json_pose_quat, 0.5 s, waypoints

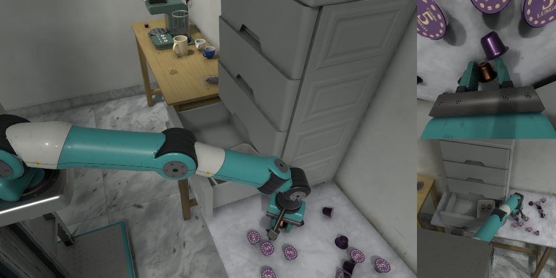R 834 -306 -10, 0 0 -100, -74 67 0, 36. Camera 476 -636 748, 26 68 -69, 93 -36 0
{"arm": {"position": [0.834, -0.306, -0.010], "rotation": [0.000, 0.408, -0.913, 0.000], "gripper": 0.036}}

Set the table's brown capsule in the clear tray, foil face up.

{"arm": {"position": [0.821, -0.310, 0.048], "rotation": [0.002, 0.404, -0.915, -0.002], "gripper": 0.033}}
